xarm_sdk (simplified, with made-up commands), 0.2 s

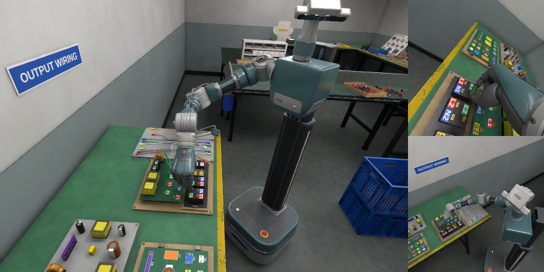R 620 25 868, -3 12 -99, 70 71 7, 0, tips 12 37 124, 16 57 125, 6 44 64, -10 43 57, -22 42 52. Base. Camera 942 457 1425, -55 -64 -54, -78 62 5
arm.set_servo_cartesian([619.9, 24.7, 867.9, 176.2, -6.1, 135.7])
arm.set_gripper_position(0)
arm.move_thumb(12.1, 37.5, 123.6)
arm.move_index(16.4, 56.6, 125.3)
arm.move_middle(6.4, 44.5, 64.1)
arm.move_ring(-10.0, 42.8, 56.8)
arm.move_little(-21.6, 42.1, 51.7)
base.move(0.0, 0.0, 0.0)

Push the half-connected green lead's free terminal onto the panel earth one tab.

arm.set_servo_cartesian([619.4, 25.7, 867.1, 176.3, -6.0, 136.0])
arm.set_gripper_position(3)
arm.move_thumb(15.1, 33.5, 124.6)
arm.move_index(15.4, 60.6, 125.2)
arm.move_middle(6.4, 43.5, 70.1)
arm.move_ring(-10.0, 40.8, 61.8)
arm.move_little(-21.6, 40.1, 55.7)
base.move(0.0, 0.1, 0.0)
